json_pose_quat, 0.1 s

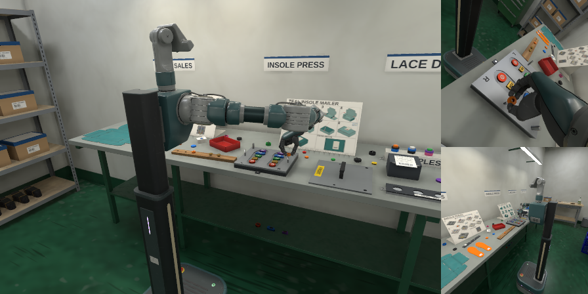R 450 -398 82, 0 0 -100, -19 98 0, 14, tips 15 33 124, 24 61 125, 6 62 125, -10 43 56, -22 42 51. Base. Camera -795 -733 603, 81 47 -35, 49 -87 -4
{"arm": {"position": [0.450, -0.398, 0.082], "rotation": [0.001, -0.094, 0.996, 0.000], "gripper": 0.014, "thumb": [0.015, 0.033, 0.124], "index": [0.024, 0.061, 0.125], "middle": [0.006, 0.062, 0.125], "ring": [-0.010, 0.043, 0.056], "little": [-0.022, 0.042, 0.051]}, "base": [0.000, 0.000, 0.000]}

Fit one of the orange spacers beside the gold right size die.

{"arm": {"position": [0.450, -0.397, 0.079], "gripper": 0.000, "thumb": [0.016, 0.042, 0.121], "index": [0.022, 0.056, 0.123], "middle": [0.006, 0.057, 0.123], "ring": [-0.011, 0.043, 0.056]}}
